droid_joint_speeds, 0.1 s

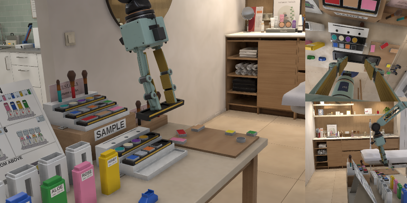R joints 6 32 96 -2 66 -5, 721 -87 186, -26 -1 -97, 1 -100 1, 72. Torso joints 36. Camera 93 798 455, 58 -77 -25, -81 -59 -5

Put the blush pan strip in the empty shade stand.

[-0.20, -0.05, 0.40, 0.09, -0.38, 0.18, 0.65, 0.000]
